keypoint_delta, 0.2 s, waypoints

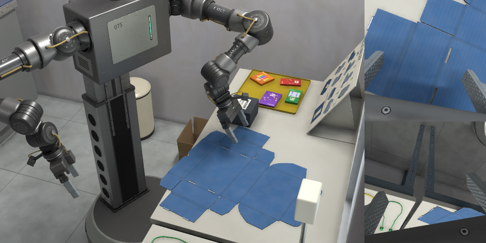R -401 1101 1173, 34 94 -6, -20 14 97, 110. L 174 1176 1517, 42 88 -20, -44 0 -90, 110. Base. Camera 1252, -3 59 80, 100 4 0

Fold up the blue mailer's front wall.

R540523510544483518470512484 L500500500 B500500500
